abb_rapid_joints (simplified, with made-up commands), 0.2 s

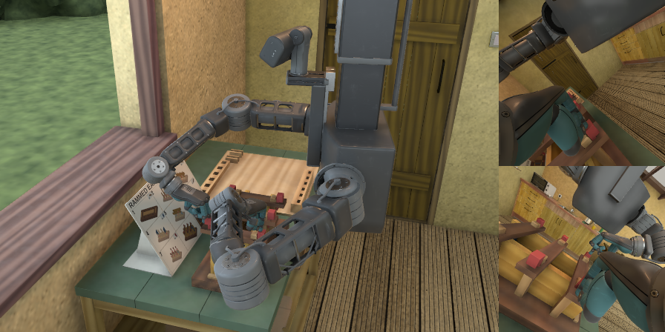R joints 93 13 -110 69 145 -97 -119, 437 -20 193, -24 4 -97, -95 19 24, 0, tips 21 43 81, 18 45 124, 6 43 73, -10 40 67. L joints 77 54 -93 134 114 -46 -53, 257 23 208, -11 -24 -96, 42 87 -26, 0, tips 21 -44 80, 17 -49 125, 6 -43 75, -10 -40 66. Torso joints 399. Base. Camera 146 1328 1104, 10 -88 -46, -99 -11 0
T_ROB_R: MoveAbsJ [92.8,12.6,-110.5,69.1,145.4,-96.7,-118.6], v10, fine, tool0;
T_ROB_R: g_MoveTo 0.0;
T_ROB_R: Set_thumb [20.7,43.2,80.6];
T_ROB_R: Set_index [17.6,45.2,123.6];
T_ROB_R: Set_middle [6.1,43.4,73.0];
T_ROB_R: Set_ring [-9.9,40.2,66.6];
T_ROB_L: MoveAbsJ [77.0,54.1,-93.0,134.1,114.1,-46.2,-52.6], v10, fine, tool0;
T_ROB_L: g_MoveTo 0.0;
T_ROB_L: Set_thumb [21.1,-44.3,80.4];
T_ROB_L: Set_index [17.4,-48.5,124.7];
T_ROB_L: Set_middle [6.2,-43.4,74.6];
T_ROB_L: Set_ring [-10.0,-40.1,65.8];
Set_torso [398.9];
Set_base [0.0,0.0,0.0];

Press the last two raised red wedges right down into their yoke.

T_ROB_R: MoveAbsJ [92.5,13.0,-110.7,70.5,145.1,-95.8,-118.3], v30, fine, tool0;
T_ROB_R: Set_thumb [20.8,43.9,80.3];
T_ROB_R: Set_index [15.9,55.8,126.1];
T_ROB_R: Set_middle [6.1,43.1,74.7];
T_ROB_R: Set_ring [-9.9,40.2,66.5];
T_ROB_L: MoveAbsJ [76.2,53.7,-94.7,134.0,111.7,-45.7,-52.4], v40, fine, tool0;
T_ROB_L: Set_thumb [20.9,-44.3,79.9];
T_ROB_L: Set_index [17.8,-45.7,124.1];
T_ROB_L: Set_middle [6.1,-43.0,74.3];
T_ROB_L: Set_ring [-10.0,-40.0,65.7];
Set_torso [396.9];
